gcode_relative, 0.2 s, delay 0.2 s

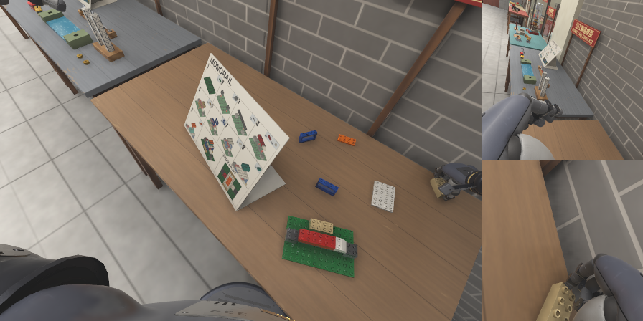R 606 -542 19, 5 -26 -97, 98 18 0, 37, tips 15 11 125, 14 83 125, 7 43 70, -10 40 62, -21 39 56. L 420 368 560, 73 -39 -56, -52 -85 -8, 96, tips 15 12 123, 21 -106 124, 4 -106 125, -13 -107 122, -28 -104 102. Base. Head 13 55. Camera 120 16 681, 55 12 -82, 22 -98 0

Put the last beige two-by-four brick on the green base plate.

T1 G91 G1 X-0.2 Y0.7 Z9.7 A0.0 B0.0 C0.0 S22.3
T1 M100 (thumb) -1.6 -15.1 6.6
T1 M100 (index) -1.7 14.9 6.8
T1 M100 (middle) 0.0 0.0 -1.0
T1 M100 (ring) 0.0 0.4 -1.3
T1 M100 (little) 0.7 1.1 -1.3
